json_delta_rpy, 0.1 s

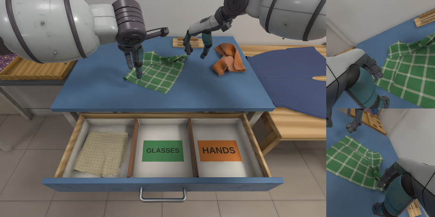R 885 -150 209, 9 -4 -99, 55 83 2, 44, tips 21 26 154, 30 90 155, 6 90 155. L 768 108 205, 0 -1 -100, -93 -37 0, 52, tips 21 -22 153, 30 -94 154, 6 -94 154. Base. Head 0 50. Camera 230 0 598, 64 0 -77, 0 -100 0

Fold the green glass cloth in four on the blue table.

{"right": {"position": {"x": 9.8, "y": 6.3, "z": -3.3}, "rotation": {"roll": -0.5, "pitch": -0.3, "yaw": 3.9}}, "left": {"position": {"x": -0.6, "y": -10.2, "z": -3.1}, "rotation": {"roll": 0.4, "pitch": -0.3, "yaw": 3.8}}}
